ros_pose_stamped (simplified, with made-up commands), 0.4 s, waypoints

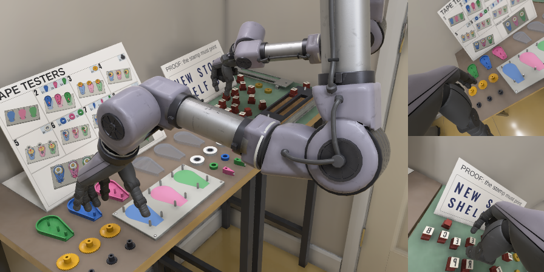R 408 -360 83, 3 0 -100, 83 -55 2, 14, tips 15 26 125, 22 67 126, 5 43 74, -11 40 66, -27 38 59. L 338 334 167, -19 1 -98, -96 21 19, 96, tips 15 12 123, 26 -105 124, 5 -106 125, -16 -106 122, -40 -102 103. Base. Camera -74 888 708, 35 -79 -51, -92 -39 -2
right_pose: {position: {x: 0.4076, y: -0.3596, z: 0.0828}, orientation: {x: 0.880, y: 0.474, z: 0.013, w: 0.006}}
right_gripper: {position: 0.0138}
right_thumb: {thumb_x: 0.0150, thumb_y: 0.0260, thumb_z: 0.1247}
right_index: {index_x: 0.0222, index_y: 0.0666, index_z: 0.1257}
right_middle: {middle_x: 0.0050, middle_y: 0.0432, middle_z: 0.0740}
right_ring: {ring_x: -0.0113, ring_y: 0.0404, ring_z: 0.0655}
right_little: {little_x: -0.0271, little_y: 0.0377, little_z: 0.0591}
left_pose: {position: {x: 0.3384, y: 0.3342, z: 0.1672}, orientation: {x: 0.625, y: -0.775, z: -0.065, w: 0.071}}
left_gripper: {position: 0.0960}
left_thumb: {thumb_x: 0.0150, thumb_y: 0.0120, thumb_z: 0.1231}
left_index: {index_x: 0.0259, index_y: -0.1054, index_z: 0.1244}
left_middle: {middle_x: 0.0050, middle_y: -0.1062, middle_z: 0.1253}
left_ring: {ring_x: -0.0161, ring_y: -0.1064, ring_z: 0.1217}
left_little: {little_x: -0.0397, little_y: -0.1020, little_z: 0.1032}
base: {forward: 0.0000, left: 0.0000, turn_left: 0.000}

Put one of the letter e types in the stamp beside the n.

right_pose: {position: {x: 0.4216, y: -0.3489, z: 0.0476}, orientation: {x: 0.879, y: 0.477, z: 0.013, w: 0.008}}
right_gripper: {position: 0.0139}
right_thumb: {thumb_x: 0.0146, thumb_y: 0.0255, thumb_z: 0.1247}
right_index: {index_x: 0.0227, index_y: 0.0670, index_z: 0.1257}
right_middle: {middle_x: 0.0050, middle_y: 0.0435, middle_z: 0.0735}
right_ring: {ring_x: -0.0115, ring_y: 0.0404, ring_z: 0.0649}
right_little: {little_x: -0.0274, little_y: 0.0376, little_z: 0.0588}
left_pose: {position: {x: 0.3383, y: 0.3340, z: 0.1671}, orientation: {x: 0.625, y: -0.775, z: -0.064, w: 0.072}}
base: {forward: 0.0001, left: 0.0001, turn_left: 0.000}
